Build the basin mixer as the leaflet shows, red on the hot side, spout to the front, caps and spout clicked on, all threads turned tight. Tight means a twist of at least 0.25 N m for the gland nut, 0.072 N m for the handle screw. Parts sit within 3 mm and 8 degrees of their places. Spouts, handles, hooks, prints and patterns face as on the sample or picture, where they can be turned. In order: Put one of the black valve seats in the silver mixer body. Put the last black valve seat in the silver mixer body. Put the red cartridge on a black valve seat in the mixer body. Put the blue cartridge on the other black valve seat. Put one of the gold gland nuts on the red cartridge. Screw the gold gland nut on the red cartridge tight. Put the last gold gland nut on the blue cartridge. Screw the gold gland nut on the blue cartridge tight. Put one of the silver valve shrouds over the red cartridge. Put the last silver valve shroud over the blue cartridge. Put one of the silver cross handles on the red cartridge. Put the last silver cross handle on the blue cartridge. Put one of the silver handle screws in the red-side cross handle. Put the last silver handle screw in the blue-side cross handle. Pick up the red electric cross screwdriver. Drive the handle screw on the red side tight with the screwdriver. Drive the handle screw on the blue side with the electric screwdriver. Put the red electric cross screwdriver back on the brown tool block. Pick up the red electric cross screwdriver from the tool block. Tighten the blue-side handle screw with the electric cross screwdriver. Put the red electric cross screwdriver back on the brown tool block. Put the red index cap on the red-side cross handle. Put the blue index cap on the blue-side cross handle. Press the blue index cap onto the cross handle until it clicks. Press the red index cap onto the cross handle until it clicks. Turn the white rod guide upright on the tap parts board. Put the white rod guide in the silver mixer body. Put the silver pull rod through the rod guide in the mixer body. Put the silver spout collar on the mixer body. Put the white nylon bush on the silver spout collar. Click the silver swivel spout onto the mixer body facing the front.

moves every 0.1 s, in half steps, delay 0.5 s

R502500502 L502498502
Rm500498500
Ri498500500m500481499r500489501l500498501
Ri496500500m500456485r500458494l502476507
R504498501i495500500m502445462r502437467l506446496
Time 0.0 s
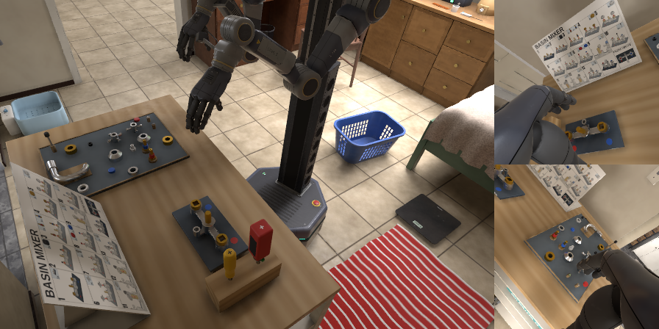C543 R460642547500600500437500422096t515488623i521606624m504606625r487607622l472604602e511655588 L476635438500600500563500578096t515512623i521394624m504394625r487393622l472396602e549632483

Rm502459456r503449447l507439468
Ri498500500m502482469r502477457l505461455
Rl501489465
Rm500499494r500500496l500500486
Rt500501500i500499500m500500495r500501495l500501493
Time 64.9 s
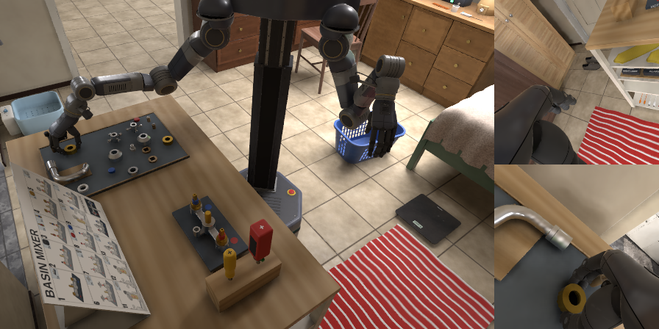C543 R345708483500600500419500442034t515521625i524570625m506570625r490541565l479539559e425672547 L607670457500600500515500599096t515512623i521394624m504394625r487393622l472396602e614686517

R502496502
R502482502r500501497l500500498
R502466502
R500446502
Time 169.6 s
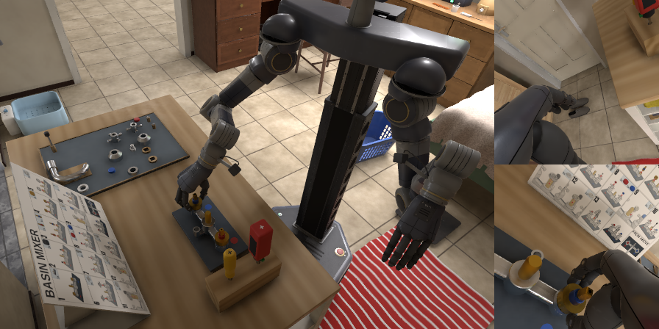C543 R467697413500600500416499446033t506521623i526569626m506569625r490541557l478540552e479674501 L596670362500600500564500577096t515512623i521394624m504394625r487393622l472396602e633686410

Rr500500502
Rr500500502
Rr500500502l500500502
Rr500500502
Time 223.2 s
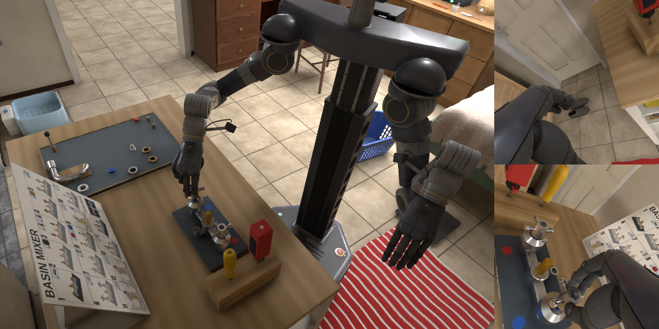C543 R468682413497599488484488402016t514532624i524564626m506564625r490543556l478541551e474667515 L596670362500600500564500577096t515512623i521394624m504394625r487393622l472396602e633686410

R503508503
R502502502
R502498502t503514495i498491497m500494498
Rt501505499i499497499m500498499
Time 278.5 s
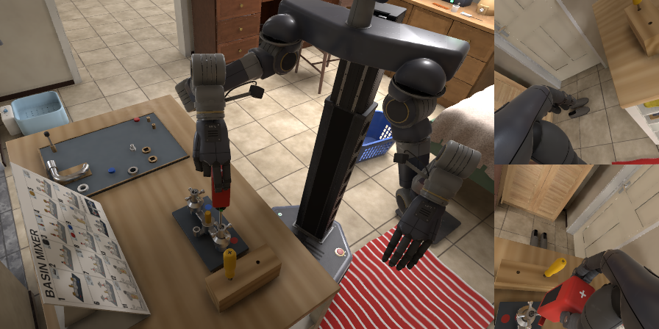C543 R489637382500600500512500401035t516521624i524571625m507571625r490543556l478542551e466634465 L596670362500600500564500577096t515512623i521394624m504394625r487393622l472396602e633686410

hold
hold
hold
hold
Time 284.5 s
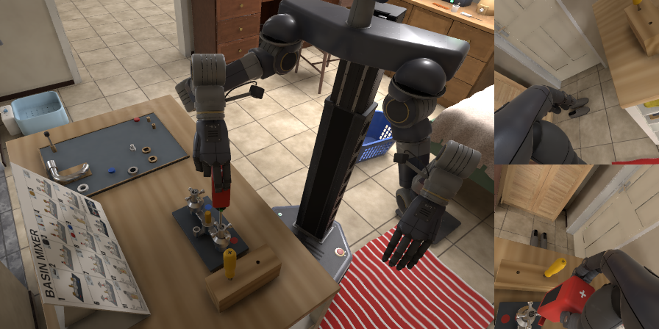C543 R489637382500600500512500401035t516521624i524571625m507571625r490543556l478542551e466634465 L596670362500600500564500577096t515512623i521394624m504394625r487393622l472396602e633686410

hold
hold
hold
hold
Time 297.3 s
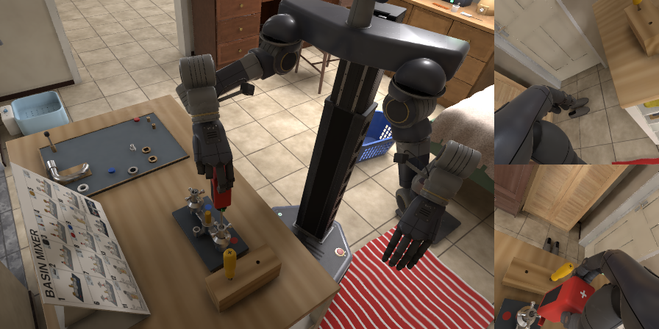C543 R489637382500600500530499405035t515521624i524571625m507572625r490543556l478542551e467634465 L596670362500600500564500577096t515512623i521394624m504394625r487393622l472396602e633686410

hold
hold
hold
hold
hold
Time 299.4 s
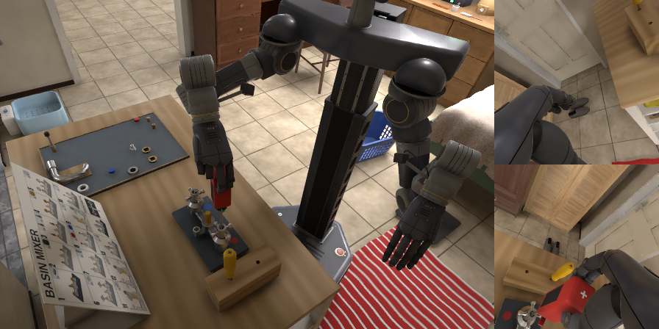C543 R489637382500600500530500405035t514521624i524571625m504571625r490543556l478542551e467635465 L596670362500600500564500577096t515512623i521394624m504394625r487393622l472396602e633686410

hold
hold
hold
hold
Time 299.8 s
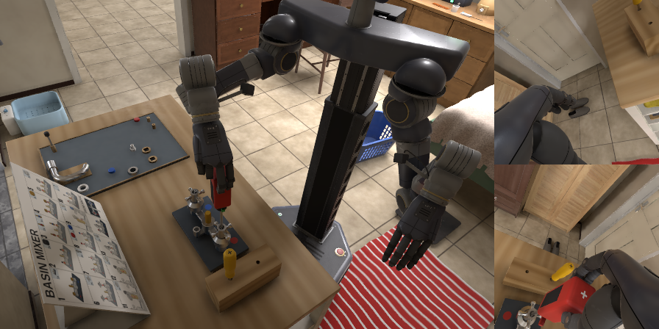C543 R489637382500600500530500405035t514521624i524571625m504572625r490543556l478542551e467635465 L596670362500600500564500577096t515512623i521394624m504394625r487393622l472396602e633686410

hold
hold
R498500502
R498498502
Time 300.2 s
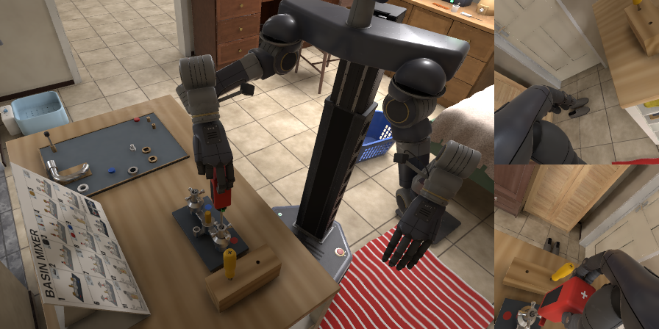C543 R489637382500600500530499405035t513521624i524571625m505572625r490543556l478542551e467635465 L596670362500600500564500577096t515512623i521394624m504394625r487393622l472396602e633686410

R498496502500496500500t510540484i497479493
R500494502498490500500
R500494502498488500500
R500492502500488500500e500490498
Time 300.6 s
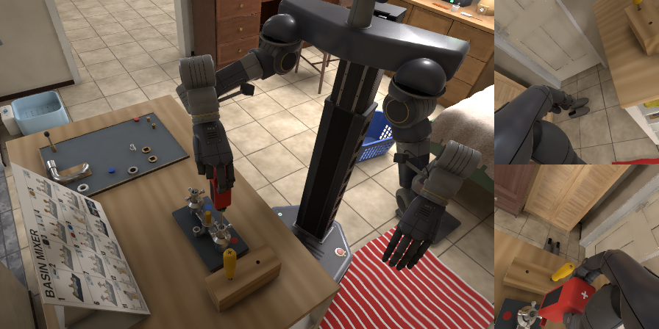C543 R489637382500600500531500405035t511521624i524571625m505572625r490543556l478542551e467635465 L596670362500600500564500577096t515512623i521394624m504394625r487393622l472396602e633686410

R503492503500488500500e498486498
R503490503498488500500e501494496
R501490504498488500500e503494493
R500490502498492500500
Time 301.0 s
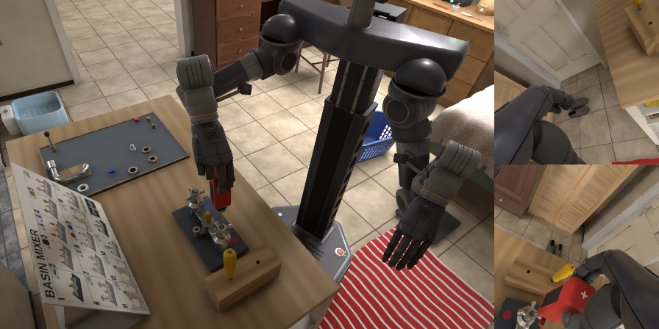C543 R489637382500600499537499407035t514521624i523571625m505572625r490543556l478542551e467635464 L596670361500600500564500577096t515512623i521394624m504394625r487393622l472396602e633686410

R502494502500496500500t503541484i498478493m501481493
R502498502500498500500
hold
hold
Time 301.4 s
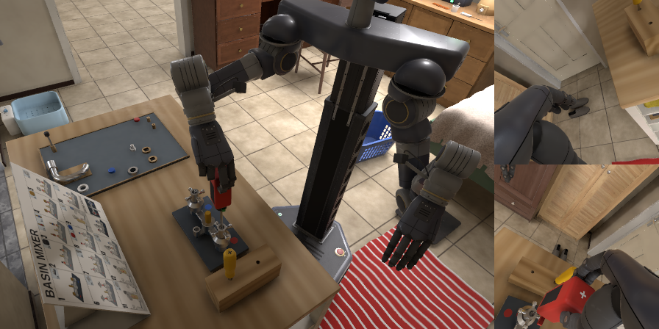C543 R489636382500600499546499411035t517521624i523571625m504570625r490543556l478542551e467633464 L596670361500600500564500577096t515512623i521394624m504394625r487393622l472396602e633686410

R501484504
R500470508t501541484m500481492
R492460518500508500500
R479458533500518500500
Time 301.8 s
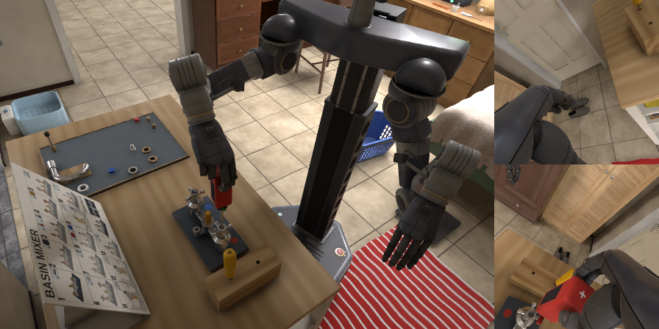C543 R489636382500600499547499412035t518520624i523571625m505570625r490543556l478542551e467633463 L596670361500600500564500577096t515512623i521394624m504394625r487393622l472396602e633686410

R466468551500526500500
R457482565500532500500
R454492570500534500500e474510557
R456494567502536500500e476508559
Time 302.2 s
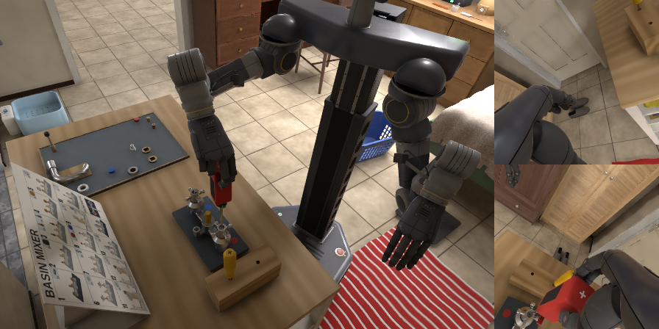C543 R488631383500600499545499411035t517521624i523571625m505571625r490543556l478542551e467630463 L596670361500600500564500577096t515512623i521394624m504394625r487393622l472396602e633686410

R456498567502536500500e480508558
R458500567500534500500t501541484i499478493
R462510560500528500500e488516556
R468520548502522500500e487506562
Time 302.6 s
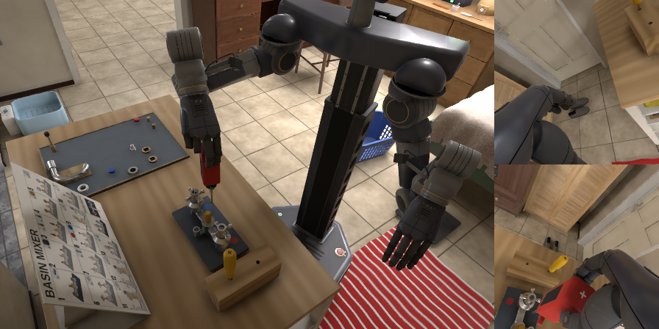C543 R480627395500600499524499403035t516521624i523571625m505571625r490543556l478542551e462631473 L596670362500600500564500577096t515512623i521394624m504394625r487393622l472396602e633686410

R480528531502514502500e493508549
R493526514e499516525
R501516504500502500500e502514508
hold
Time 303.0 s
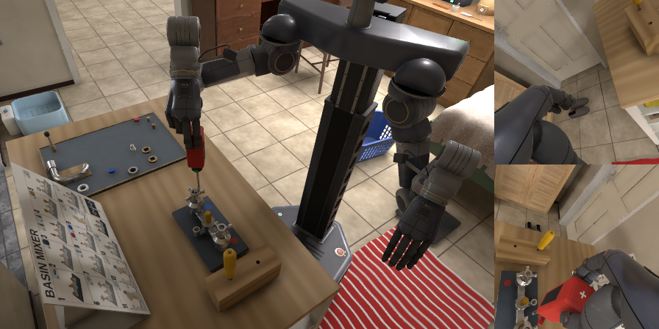C543 R470628409500600499499499400035t515521624i524571625m505571625r490543556l478542551e458634486 L596670362500600500564500577096t515512623i521394624m504394625r487393622l472396602e633686410

hold
R502496502
hold
R502500500t506541484m500479491
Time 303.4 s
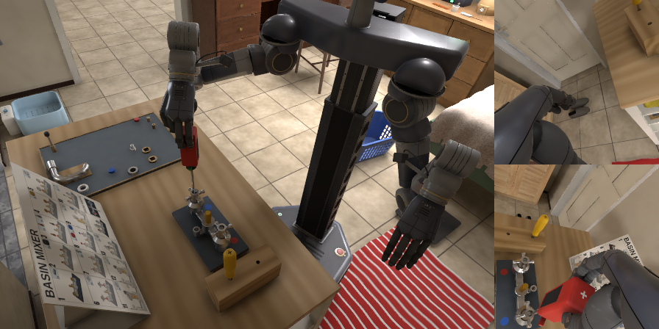C543 R467634413500600500492500400035t513521624i525571625m506572625r490543556l478542551e458636493 L596670362500600500564500577096t515512623i521394624m504394625r487393622l472396602e633686410

R504504499
R504504501
R502502502
R500506502
R500508502
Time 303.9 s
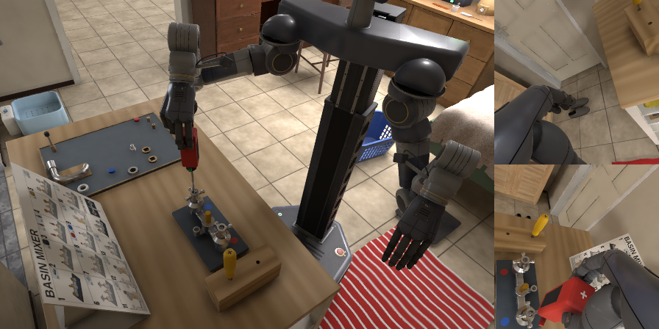C543 R467634413500600500492500400035t513521624i525571625m506572625r490543556l478542551e458636493 L596670362500600500564500577096t515512623i521394624m504394625r487393622l472396602e633686409

R500508502
R500508502
hold
hold
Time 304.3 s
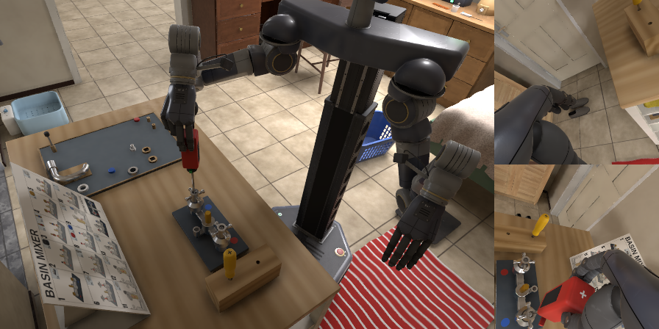C543 R468635412500600500492500400035t514521624i525571625m507572625r490543556l478542551e458637493 L596670362500600500564500577096t515512623i521394624m504394625r487393622l472396602e633686409

R502504502
R502506502t507541484
R500508502
R500510500
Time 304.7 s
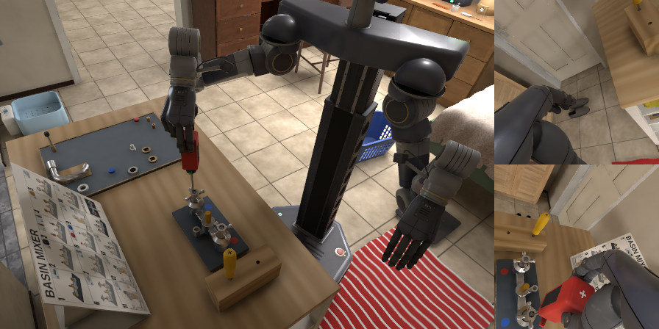C543 R468636412500600500492500400035t514521624i525571625m507571625r490543556l478542551e458638493 L596670362500600500564500577096t515512623i521394624m504394625r487393622l472396602e633686409

hold
hold
hold
hold
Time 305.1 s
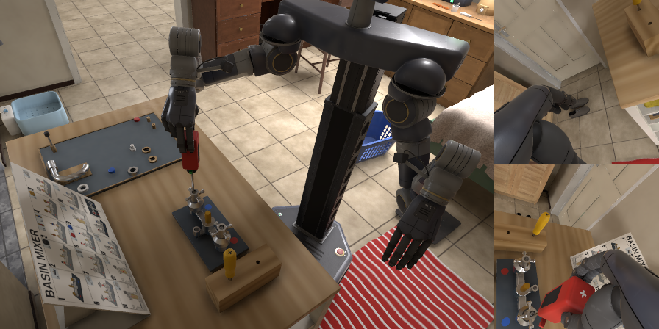C543 R468636413500600500492500400035t515521624i525571625m507571625r490543556l478542551e458638494 L596670362500600500564500577096t515512623i521394624m504394625r487393622l472396602e633686409

R499510504
hold
R500510502
hold
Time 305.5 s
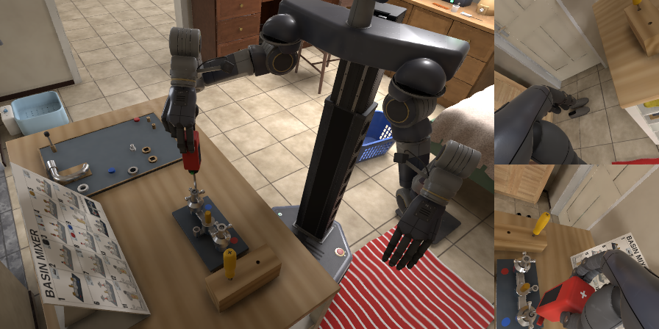C543 R468637412500600500492500400035t516520624i525571625m507571625r490543556l478542551e458638493 L596670362500600500564500577096t515512623i521394624m504394625r487393622l472396602e633686409

hold
R500510502
hold
hold
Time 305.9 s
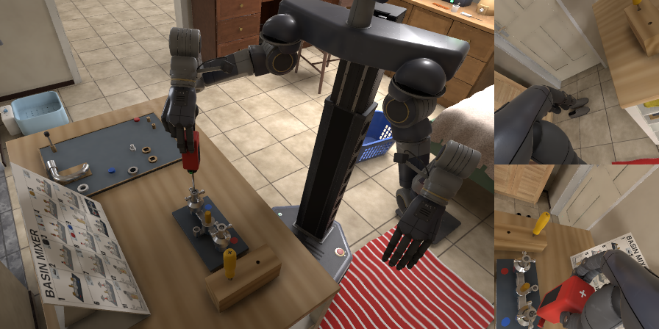C543 R468637413500600500492500400035t516520624i525571625m507571625r490543556l478542551e458638494 L596670362500600500564500577096t515512623i521394624m504394625r487393622l472396602e633686409

hold
R500510500
hold
hold
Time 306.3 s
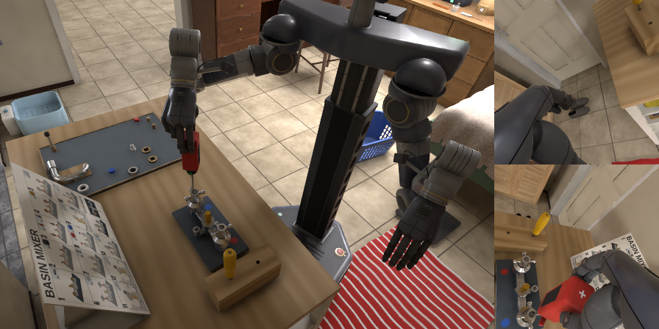C543 R468637412500600500492500400035t516520624i525571625m507571625r490543556l478542551e458639494 L596670362500600500564500577096t515512623i521394624m504394625r487393622l472396602e633686409

hold
hold
hold
R500506500
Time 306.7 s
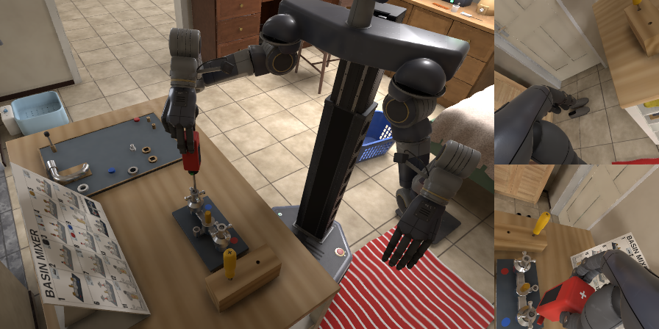C543 R468637412500600500492500400035t516520624i525571625m507571625r490543556l478542551e458639494 L596670362500600500564500577096t515512623i521394624m504394625r487393622l472396602e633686409

hold
R501504504
hold
hold
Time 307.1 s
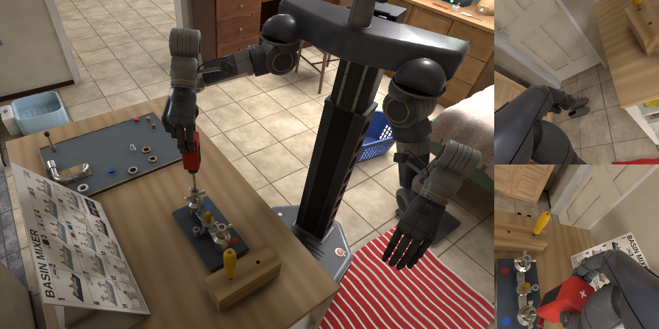C543 R468637413500600500492500400035t516520624i525571625m507571625r490543556l478542551e458639494 L596670362500600500564500577096t515512623i521394624m504394625r487393622l472396602e633686409

hold
hold
hold
R502502500
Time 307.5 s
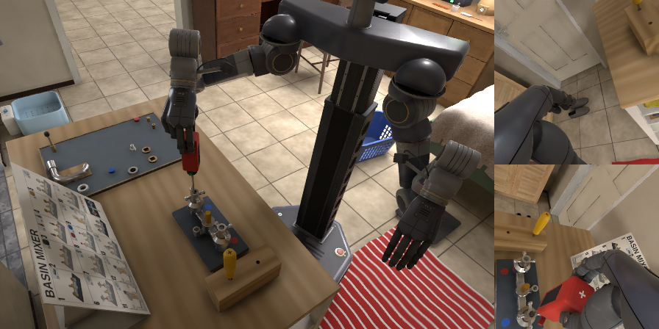C543 R468637412500600500492500400035t516520624i525571625m507571625r490543556l478542551e458639494 L596670362500600500564500577096t515512623i521394624m504394625r487393622l472396602e633686409

hold
hold
hold
hold
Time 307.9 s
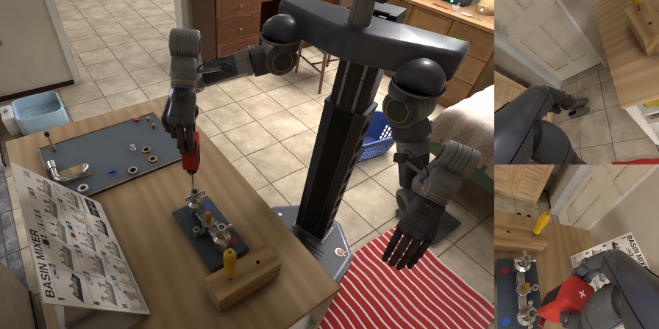C543 R468637413500600500492500400035t516520624i525571625m507571625r490543556l478542551e458639494 L596670362500600500564500577096t515512623i521394624m504394625r487393622l472396602e633686409

hold
hold
hold
R500502502
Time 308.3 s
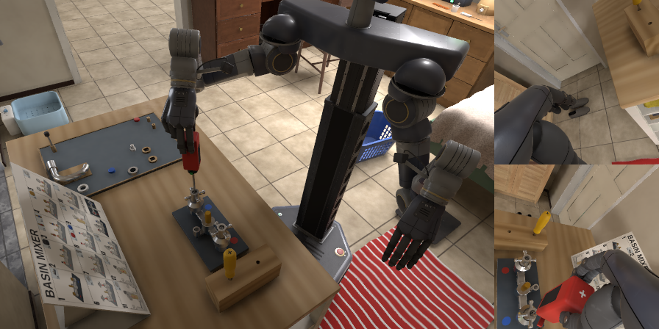C543 R468637413500600501492501400035t516520624i525571625m507571625r490543556l478542551e458638493 L596670362500600500564500577096t515512623i521394624m504394625r487393622l472396602e633686409

hold
hold
hold
hold
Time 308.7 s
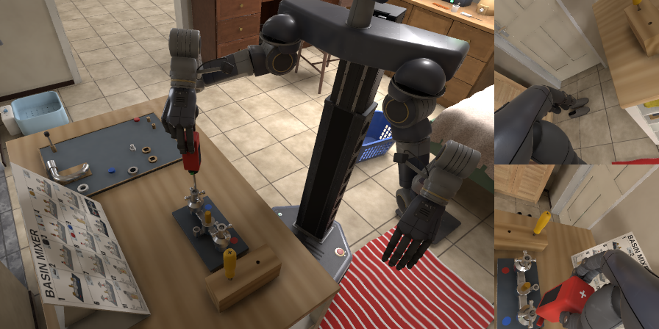C543 R468637412500600501492501400035t516520624i525571625m507571625r490543556l478542551e458638493 L596670362500600500564500577096t515512623i521394624m504394625r487393622l472396602e633686409

Ri496479493m498481492
hold
hold
hold
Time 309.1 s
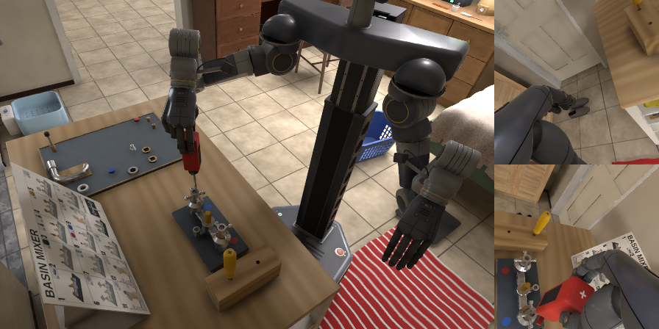C543 R468637412500600500492500400035t516520624i525571625m507571625r490543556l478542551e458639494 L596670362500600500564500577096t515512623i521394624m504394625r487393622l472396602e633686409

hold
hold
hold
hold
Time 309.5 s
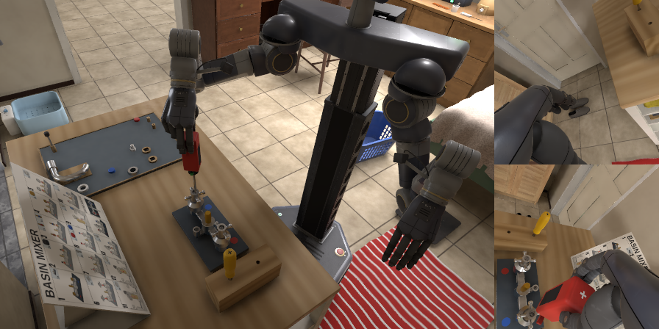C543 R468637412500600500492500400035t517520624i523571625m505571625r490543556l478542551e458639494 L596670362500600500564500577096t515512623i521394624m504394625r487393622l472396602e633686409

hold
hold
Rt503541483m500481493
hold
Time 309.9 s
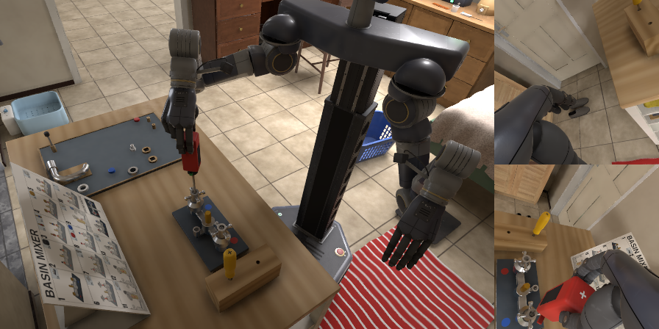C543 R468637412500600500492500400035t517520624i523571625m505571625r490543556l478542551e458639494 L596670362500600500564500577096t515512623i521394624m504394625r487393622l472396602e633686409

hold
hold
hold
hold
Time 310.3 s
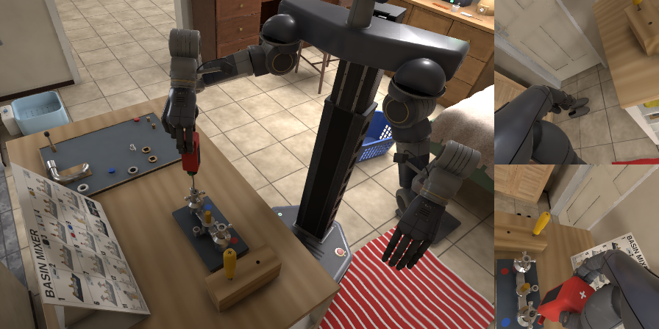C543 R468637412500600500492500400035t517520624i523571625m505571625r490543556l478542551e458639494 L596670362500600500564500577096t515512623i521394624m504394625r487393622l472396602e633686409

hold
hold
hold
hold
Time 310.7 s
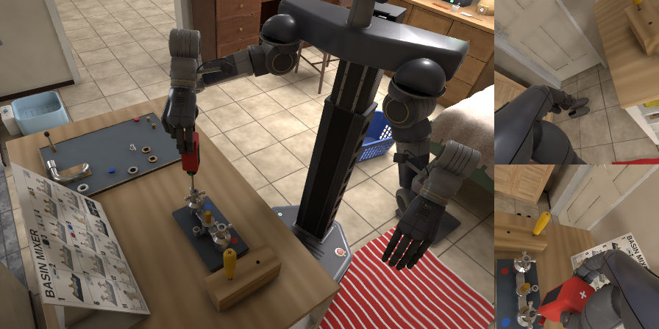C543 R468637412500600500493500400035t515521624i523571625m506571625r490543556l478542551e458639494 L596670362500600500564500577096t515512623i521394624m504394625r487393622l472396602e633686409

hold
hold
hold
hold
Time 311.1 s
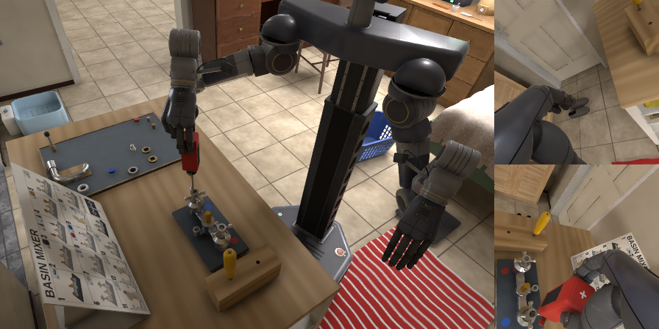C543 R468637412500600500493500400035t515521624i523571625m506571625r490543556l478542551e458639494 L596670362500600500564500577096t515512623i521394624m504394625r487393622l472396602e633686409

hold
R500502502
hold
hold
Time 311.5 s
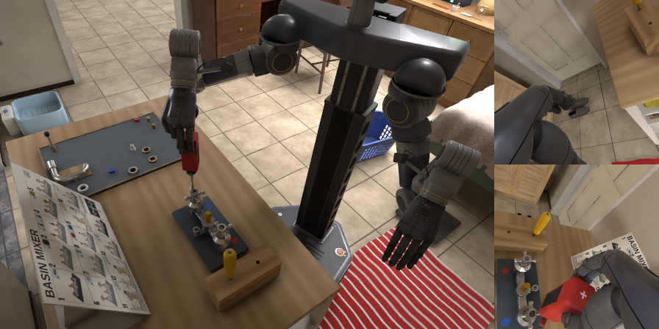C543 R468637412500600500493500400035t514521624i523571625m506571625r490543556l478542551e458639494 L596670362500600500564500577096t515512623i521394624m504394625r487393622l472396602e633686409

hold
hold
hold
hold
